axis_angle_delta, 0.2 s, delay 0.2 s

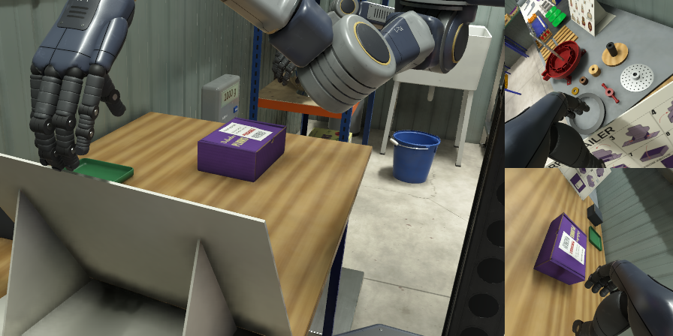R 438 -232 954, 34 0 -94, 33 94 12, 52, tips 15 13 125, 21 80 126, 4 81 126, -13 81 122, -27 83 109. L 381 708 1095, -1 -21 -98, -3 -98 21, 95, tips 15 8 124, 21 -100 126, 4 -104 125, -13 -103 121, -28 -102 103. Base. Camera 34 1143 1280, 32 -87 -38, -93 -36 6

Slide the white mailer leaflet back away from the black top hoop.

right position: 0.0 0.0 0.0; thumb: 0.0 0.0 0.0; index: 0.0 0.0 0.0; middle: 0.0 0.0 0.0; ring: 0.0 0.0 0.0; little: 0.0 0.0 0.0
left position: 0.0 0.1 -0.8; gripper: 7.8; thumb: 0.0 -1.6 0.3; index: 0.0 0.8 0.1; middle: 0.0 0.7 0.0; ring: 0.0 0.8 0.0; little: 0.1 0.6 0.3
base: 0.0 0.0 0.0
